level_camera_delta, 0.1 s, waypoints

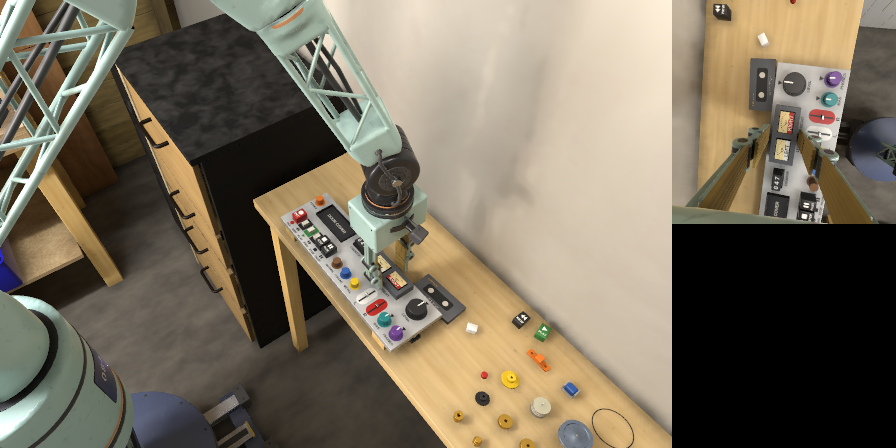R 93 880 591, 7 100 6, -82 9 -57, 56. Base. Camera 947, -2 78 63, 100 2 0

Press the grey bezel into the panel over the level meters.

R501502500494500507500 B500500500
